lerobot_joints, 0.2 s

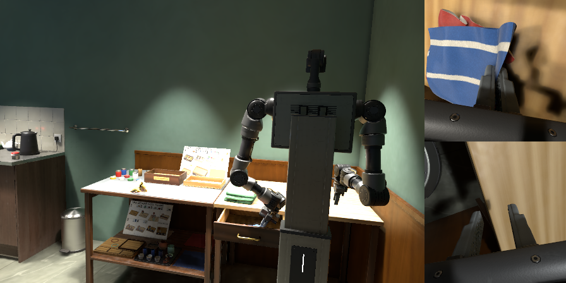R joints -12 7 -18 118 4 -86 -76, 379 -184 901, 32 6 -95, 95 2 32, 34. L joints 5 18 -78 79 49 -84 29, 261 228 723, 12 44 -89, 2 -90 -44, 4. Torso joints 939. Base. Camera -1448 61 1423, 95 28 -12, 28 -96 3
{"right_j1.pos": -11.8, "right_j2.pos": 6.6, "right_j3.pos": -18.1, "right_j4.pos": 118.0, "right_j5.pos": 3.9, "right_j6.pos": -85.9, "right_j7.pos": -76.3, "right_grip.pos": 31, "left_j1.pos": 4.9, "left_j2.pos": 18.5, "left_j3.pos": -77.8, "left_j4.pos": 79.3, "left_j5.pos": 48.6, "left_j6.pos": -84.4, "left_j7.pos": 28.6, "left_grip.pos": 3, "t1.pos": 939.0, "forward.pos": 0.0, "left.pos": 0.0, "turn_left.pos": 0.0}

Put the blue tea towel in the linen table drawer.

{"right_j1.pos": -11.9, "right_j2.pos": 6.5, "right_j3.pos": -18.0, "right_j4.pos": 118.0, "right_j5.pos": 3.9, "right_j6.pos": -85.9, "right_j7.pos": -76.4, "right_grip.pos": 31, "left_j1.pos": 7.5, "left_j2.pos": 16.5, "left_j3.pos": -82.8, "left_j4.pos": 75.4, "left_j5.pos": 50.4, "left_j6.pos": -87.3, "left_j7.pos": 30.2, "left_grip.pos": 2, "t1.pos": 939.0, "forward.pos": -0.1, "left.pos": 0.0, "turn_left.pos": 0.0}
